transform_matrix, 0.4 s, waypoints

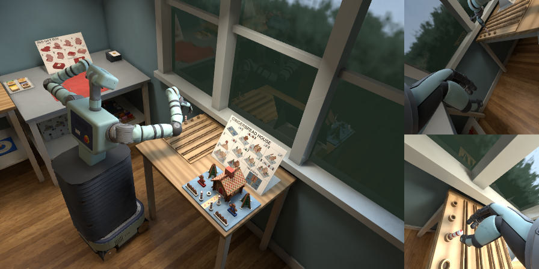R 636 -182 108, -1 1 -100, 79 -62 -1, 25, tips 12 21 105, 18 59 106, 4 58 106. L 337 331 219, 0 0 -100, -88 48 0, 22, tips 12 -22 105, 18 -57 105, 4 -57 105. Base. Camera -578 -1328 1297, 60 49 -64, 66 -75 5
right matrix: 0.616 0.788 -0.007 0.636 0.788 -0.616 0.007 -0.182 0.001 -0.009 -1.000 0.108; gripper: 0.025; thumb: 0.012 0.021 0.105; index: 0.018 0.059 0.106; middle: 0.004 0.058 0.106
left matrix: -0.478 -0.878 -0.003 0.337 -0.878 0.478 0.002 0.331 0.000 0.004 -1.000 0.219; gripper: 0.022; thumb: 0.012 -0.022 0.105; index: 0.018 -0.057 0.105; middle: 0.004 -0.057 0.105
base: 0.000 0.000 0.000

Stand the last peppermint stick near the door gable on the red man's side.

right matrix: 0.614 0.789 0.009 0.638 0.789 -0.614 0.004 -0.180 0.009 0.004 -1.000 0.067; gripper: 0.026; thumb: 0.012 0.020 0.105; middle: 0.004 0.059 0.106
left matrix: -0.478 -0.878 -0.003 0.337 -0.878 0.478 0.003 0.330 -0.001 0.004 -1.000 0.219; thumb: 0.013 -0.022 0.104
